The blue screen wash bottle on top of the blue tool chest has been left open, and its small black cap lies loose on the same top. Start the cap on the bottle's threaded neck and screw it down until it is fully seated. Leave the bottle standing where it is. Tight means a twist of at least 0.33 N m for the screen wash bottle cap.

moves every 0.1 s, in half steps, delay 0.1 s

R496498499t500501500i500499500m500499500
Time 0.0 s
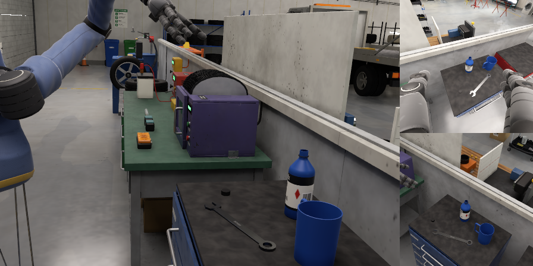C515 R495504589575561475468500405152t500408677i515590678m485590678e393502698

R500514498498496502500t500509500i500491500m500491500
R509542495495490505500t500512500i500488500m500488500e505496495
R519568493494484511500t500511499i500489499m500489499e507488493
R522584491492478513500t500508499i500490499m500490499e504476488
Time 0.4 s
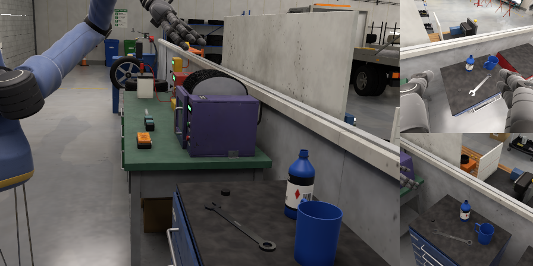C515 R497511589574563478474497404138t500419677i515580679m485580679e394502698

R524592492492476513500t500507500i500489500m500489500e506472487
R523596494492476515500t500506500i500488500m500488500e521476483
R523596494490476515500t500506500i500488500m500488500e523474479
R523598494490476515500t500507500i500488500m500488500e538484480
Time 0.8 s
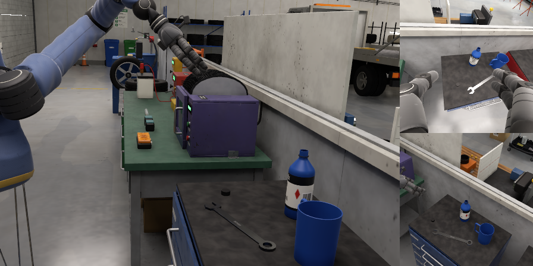C515 R503532587570570486492488401116t500427677i515566678m485566678e396496694

R523596494490476515500t500508500i500488500m500488500e542480474
R523598494492476515500t500508500i500488500m500488500e549480471
R521596493492476515500t500509500i500488500m500488500e557490470
R521598493490476515500t500509500i500488500m500488500e554484466
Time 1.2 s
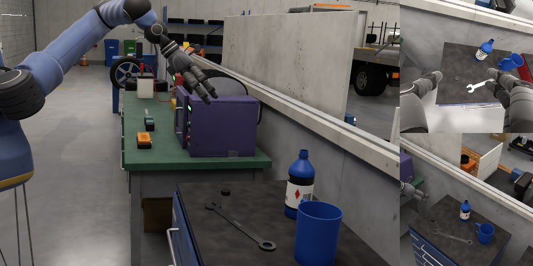C515 R509555586564577494513481403092t500437677i515551678m485551678e405490689

R523598494490474515500t500510500i500488500m500488500e562494467
R521596493492476515500t500510500i500488500m500488500e577520474
R521598495492476515500t500510500i500495500m500495500e577530476
R521598495492476515500t500512500i500495500m500495500e566506466
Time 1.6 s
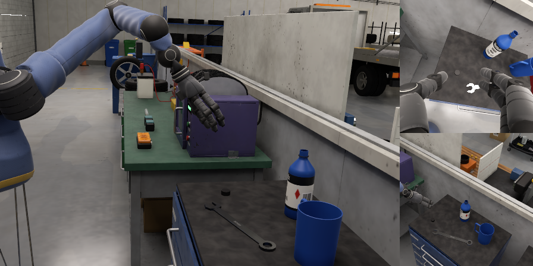C515 R515578585555583499533477409066t500449677i515537678m485537678e418490682

R519596495492476513500t500512500i500496500m500496500e564510465
R517592493490476513500t500512500e568538476
R517586495490478513500t500503499i500496499m500496499e565552484
R513574496492482511500t500508498i500492498m500492498e557552485
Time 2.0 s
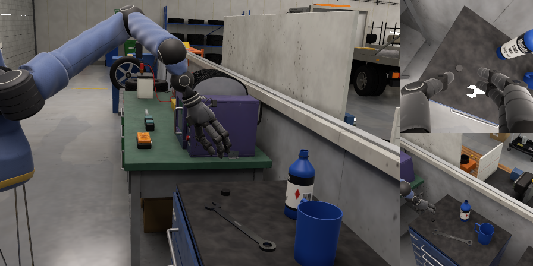C515 R520600584546589502552475419048t500463677i515533678m485533678e432494676

R506546499497488508500t500503500i500498500m500498500
R500516498t500507499i500497500m500497500
R496496499500498500500t500499501i500504501m500504501
hold
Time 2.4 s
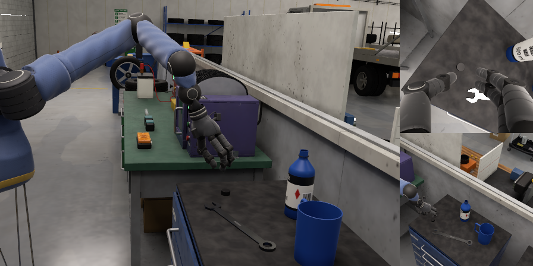C515 R522609584541591503560476423038t500468676i515529677m485529677e440501674

hold
R506510503499498506500
R517526509498496514500
R525540510496492524500
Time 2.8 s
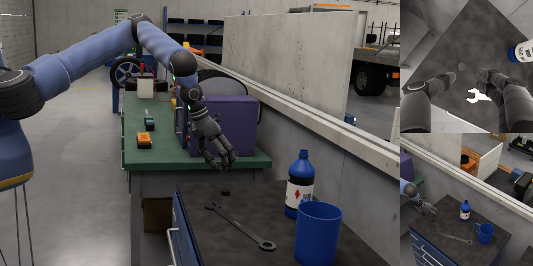C515 R523611585538593503562477424044t500466677i515532678m485532678e441502674

R527550510495490530500e547522471
R523552510495488532500e548494453
R515548508495488532500e550500451
R507546505497490530500e550526465
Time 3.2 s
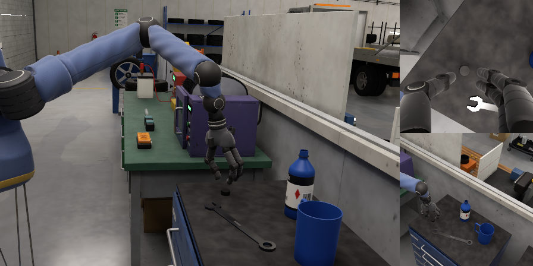C515 R528623587516599502571490431044t500466677i515532678m485532678e449504667

R503546505496492524500e547540473
R502540502498494514500
R500530500
R496516499
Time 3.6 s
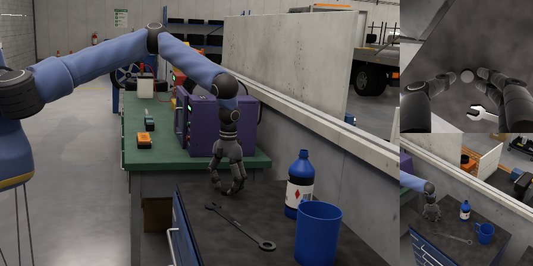C515 R529633588500600500576500435044t500466677i515532678m485532678e457510662

R496504499500500500500
hold
hold
Rt500504500i500496500m500496500
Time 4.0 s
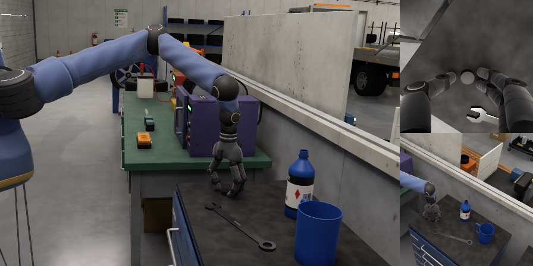C515 R529634588500600500576500435044t500466676i515532678m485533678e458511662

hold
hold
Rt500504500i500496500m500496500
Rt500504500i500496500m500496500
Rt500504500
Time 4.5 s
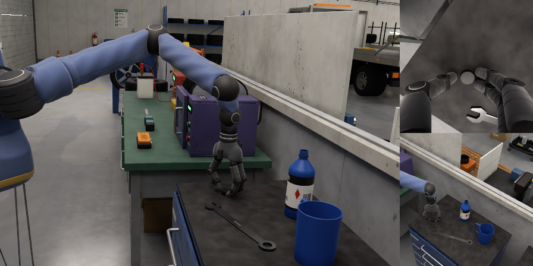C515 R529634588499600500576501435038t500468676i515528678m485528678e459511662

Rt500505500i500496500m500496500
Ri500496500
Rt500505500m500496500
Rt500505500i500496501m500496501
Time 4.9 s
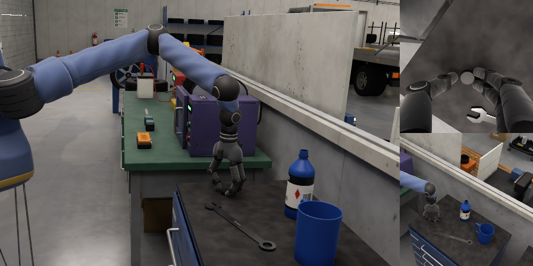C515 R529634588499600500576501435032t500470677i515523678m485524677e459511661

Ri500496501
Rt500505500i500496500m500496500
Rt500505500i500495500m500495500
Rt500501500i500495500m500495500
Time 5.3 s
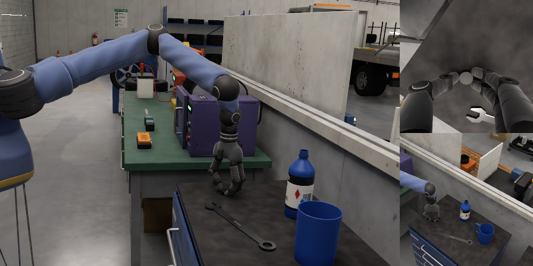C515 R529634588499600500576501435025t500473677i515520678m485520678e459511661

Rt500504499i500497499m500497499
Rt500513496i500492497m500492497
Rt500521492i500487494m500487494
Rt500522491i500485494m500486494
R498496498i500485494m500485494
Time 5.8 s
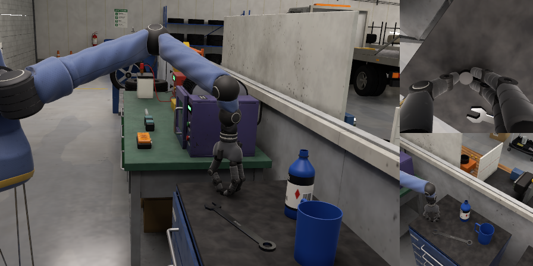C515 R529634588499600500576501435021t500474676i515518678m485518677e459511662

R498470498m500486495
R498438498501498494500
R499410496500492486500e473452502
R501398492499490480500
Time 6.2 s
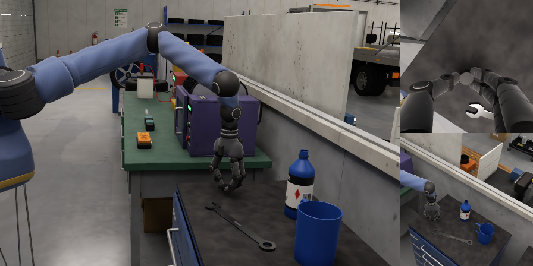C515 R530628588501600500576499435019t500476675i515518677m485518677e457507662

R506398489500488474500
R512408486501488468500
R517416480499488465500e469466507
R522416477497488467500e473468504
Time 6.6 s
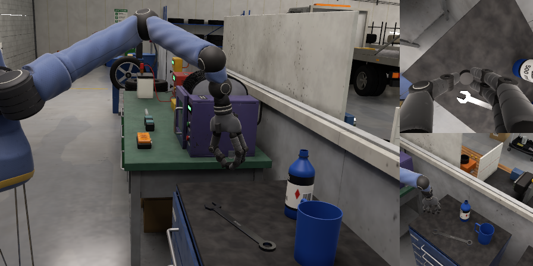C515 R532607585521598502580484442019t500476675i515518677m485518677e447496665

R527414472494488471500e484472496
R536414467494486477500e498474486
R547420461490486486500e515478470
R554426452488486496500
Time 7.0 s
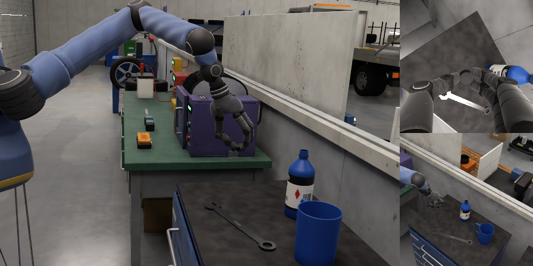C515 R539588579541591502580465451019t500476675i515518677m485518677e442488664

R561436447490486502500
R567446446491486509500
R567458444491486519500e558464398
R565468447494486527500e561452370
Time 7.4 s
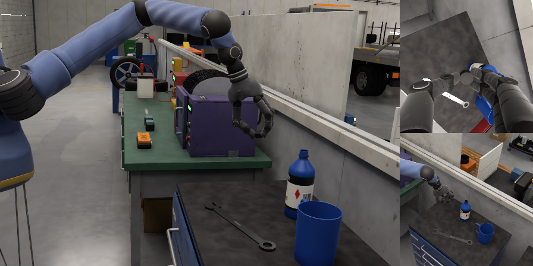C515 R553574568539592499585464463019t500476675i515518677m485518677e451484652

R561476449497488532500e565464354
R558486452499488532500e563470340
R557494456500488526500e556474333
R553496458501490522500e554492336
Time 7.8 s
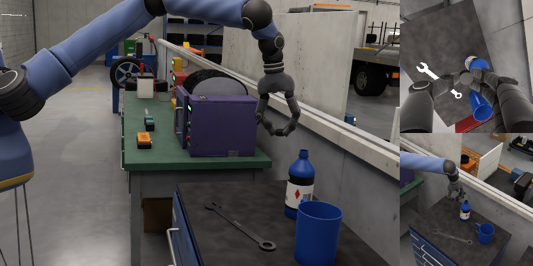C515 R568570557516599499595485473019t500476675i515518677m485518677e463473621

R551498457501492518500e549508342
R549502459502494510500e546524359
R537504467501498504500t500519493m500485494e538534399
R517502484e524526449
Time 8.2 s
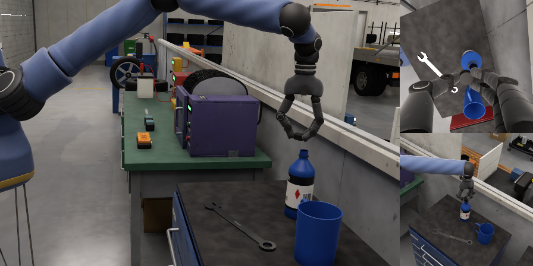C515 R580570547501600500598499480019t500476675i515518677m485518677e472472588

hold
hold
hold
hold
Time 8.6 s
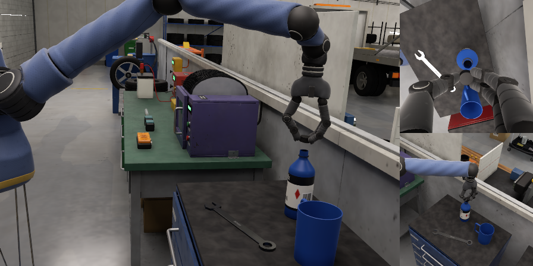C515 R582571545500600500598500479019t500476675i515518677m485518677e473473584

R497498495
hold
hold
R496500510
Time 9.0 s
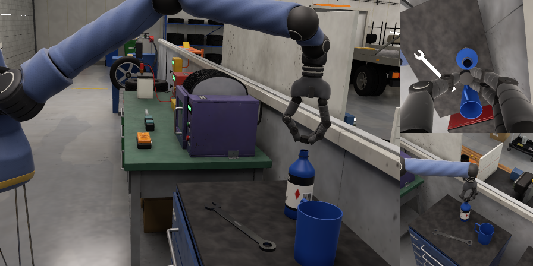C515 R582571545500600500598500479019t500476675i515518677m485518677e473474583

R501506516
R503512521
R503516519
R500520512
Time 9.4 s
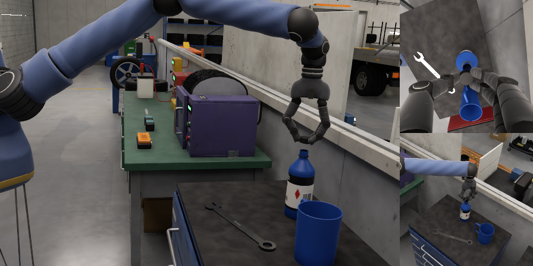C515 R583573548500600500598500479019t500476675i515518677m485518677e474475585

R499520506
R498518502
R496516499
R494516499
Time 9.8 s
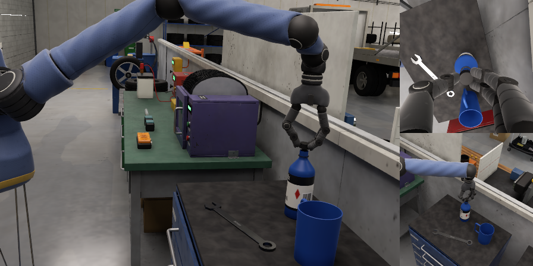C515 R584578550500600500598500479019t500476675i515518677m485518677e475477588

R494514501
R496516501
R496522499
R496526497
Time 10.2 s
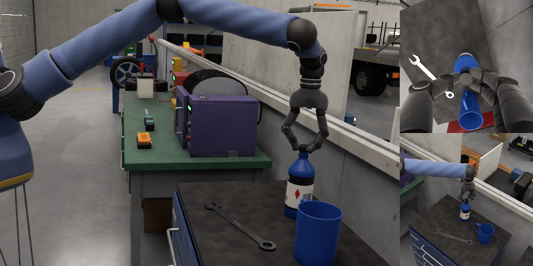C515 R584580550501600500598499479019t500475676i515516676m485517676e476479590

R496528499
R496526499
hold
hold
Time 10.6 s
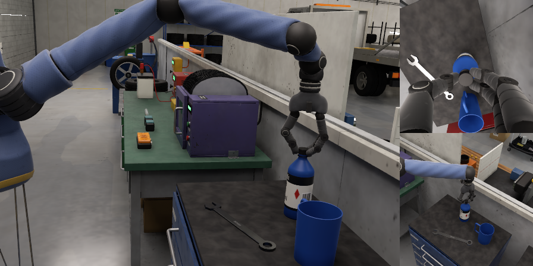C515 R584583550501600500598499480019t500475676i515516676m485517676e477480590

hold
R496514497502516500500
R496514497502536500500e504500476
R496514497500566500500e501490470
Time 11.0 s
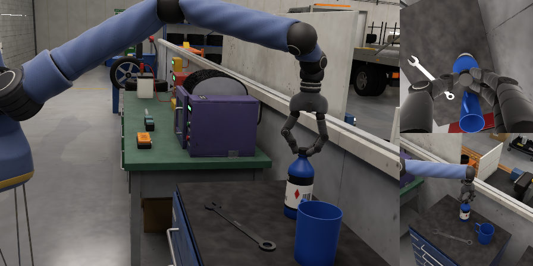C515 R584583550501600500597499475019t500475676i515516676m485517676e477480589

R498514498500594500500e495484465
R498516498502608500500e492482462
R496516497502610500500e491484464
R498516498500610500500e491486466
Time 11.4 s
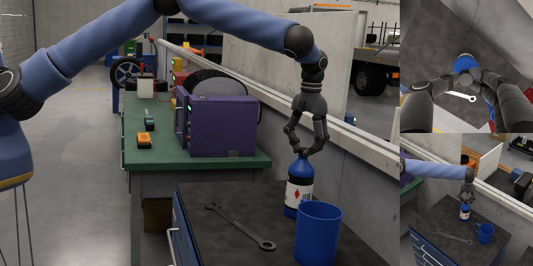C515 R584583550500600500563500422019t500475676i515516676m485517676e474474583

R498516498500610500500e491488466
R496516497500610498500e493488467
R496516497500610498500e495492467
R496516497500610500500e497496465
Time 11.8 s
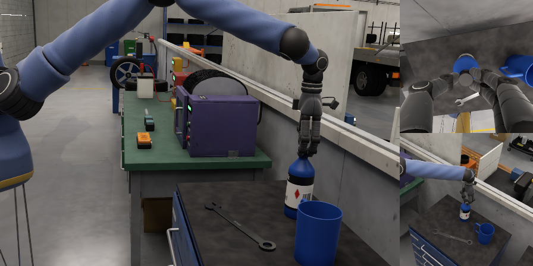C515 R584583550500600501485501401019t500475676i515516676m485517676e470468575

R499516496498610500500e500500464
R499516496498610500500
R494516497500610500500
R495516495500608500500
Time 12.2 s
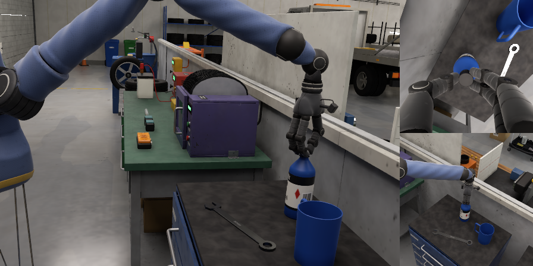C515 R585583550500600501417500445019t500475676i515516676m485517676e467464567

R495516495498608500500
R494516497498610500500
R494518497498610500500
R494518497500610500500e515522458
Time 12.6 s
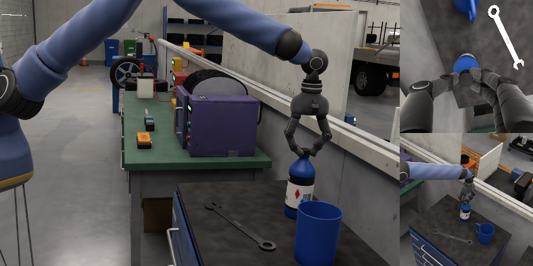C515 R584583550500600501403500524019t500475676i515516676m485517676e465463559

R494516497500608500500
R495516495498596500500e515520484
R494516497498580502500e515516510
R494516499500562502500e514514514
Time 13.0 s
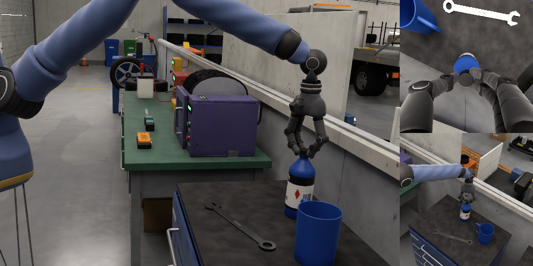C515 R584583550501600501449500586019t500475676i515516676m485517676e465464552

R494516497500544502500e513514508
R495508495500522500500e511510508
R495502493
R495500495
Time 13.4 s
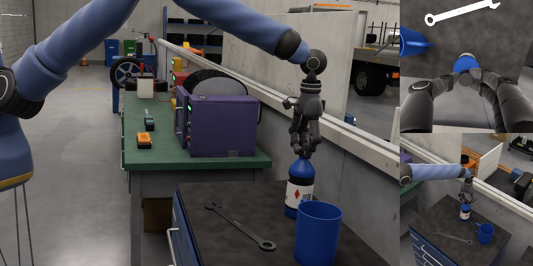C515 R584583550501600500480500598019t500475676i515516676m485517676e465463555

hold
hold
Rt500485501i500507499m500507499
Rt500481503i500512503m500514504
